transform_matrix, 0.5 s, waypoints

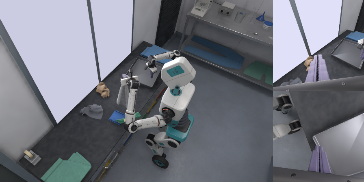R 394 -237 183, -6 -11 -99, 89 -47 0, 1. L 484 157 496, 65 -54 -53, -63 -77 1, 3. Base. Camera -78 1066 1639, 27 -56 -78, -87 -50 6
right matrix: 0.462 0.885 -0.059 0.394 0.878 -0.465 -0.112 -0.237 -0.127 0.000 -0.992 0.183; gripper: 0.001
left matrix: 0.411 -0.635 0.654 0.484 -0.330 -0.773 -0.542 0.157 0.850 0.007 -0.527 0.496; gripper: 0.003
base: 0.000 0.000 0.000

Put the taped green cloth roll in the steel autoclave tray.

right matrix: 0.462 0.885 -0.058 0.394 0.878 -0.466 -0.110 -0.238 -0.124 0.000 -0.992 0.183; gripper: 0.005
left matrix: 0.412 -0.634 0.655 0.484 -0.330 -0.773 -0.541 0.156 0.849 0.007 -0.528 0.496; gripper: 0.000
base: 0.053 0.000 0.003
